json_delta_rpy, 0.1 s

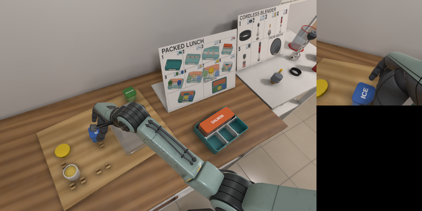R 508 575 955, -13 40 -91, 95 32 1, 45, tips 20 12 149, 19 100 150, 8 52 89, -13 49 79. Camera 142 408 1605, 58 -10 -80, -7 -99 8

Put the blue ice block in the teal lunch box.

{"arm": {"position": {"x": 0.2, "y": 0.5, "z": -4.8}}}
